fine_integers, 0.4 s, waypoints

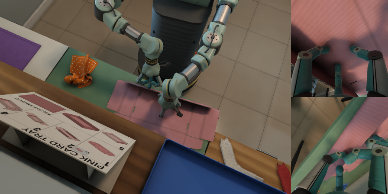R 578 -44 42, 38 10 -92, 92 7 39, 17, tips 0 11 140, 17 10 108, -16 10 108. L 665 66 17, 2 -1 -100, 98 -18 2, 61, tips 0 39 147, 32 -20 145, -31 -24 145. Base. Camera 1122 55 1191, -38 -8 -92, -28 96 3
57762,-4441,4189,19411,21301,4933,1744,0,1139,14022,1695,989,10804,-1649,975,10803,66535,6581,1675,24038,19990,142,6088,0,3869,14665,3164,-1995,14524,-3110,-2391,14522,0,0,0

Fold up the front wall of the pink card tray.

55677,-4372,4345,19406,21303,4914,1508,0,710,14263,1704,997,10796,-1657,985,10795,66463,6668,225,24150,19853,222,7101,0,3958,14716,3718,-2200,14770,-3624,-3070,14808,-12,0,-2
